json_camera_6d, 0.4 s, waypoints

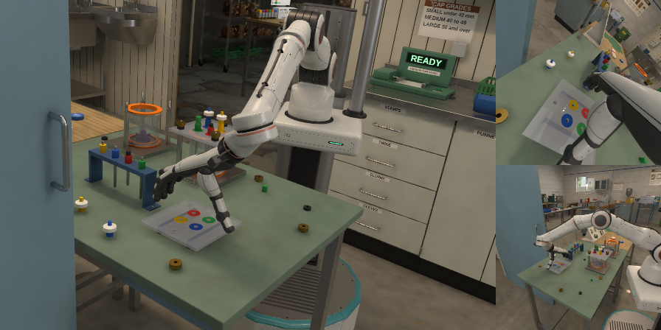R -134 121 1187, -11 92 38, -82 -30 49, 136, tips 21 -42 159, 30 174 159, 6 174 160, -18 175 154, -41 170 127. Base. Camera 611, 11 -92 -37
{"arm": {"position": [-0.134, 0.121, 1.187], "rotation": [-0.564, 0.260, -0.784, -0.819, -0.298, 0.490], "gripper": 0.136, "thumb": [0.021, -0.042, 0.159], "index": [0.030, 0.174, 0.159], "middle": [0.006, 0.174, 0.160], "ring": [-0.018, 0.175, 0.154], "little": [-0.041, 0.170, 0.127]}, "base": [0.000, 0.000, 0.000]}

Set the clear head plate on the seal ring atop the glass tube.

{"arm": {"position": [-0.134, 0.129, 1.191], "rotation": [-0.564, 0.259, -0.784, -0.820, -0.291, 0.493], "gripper": 0.136, "thumb": [0.021, -0.043, 0.159], "index": [0.030, 0.174, 0.159], "middle": [0.006, 0.174, 0.160], "ring": [-0.018, 0.175, 0.154], "little": [-0.041, 0.170, 0.127]}, "base": [0.000, 0.000, 0.000]}
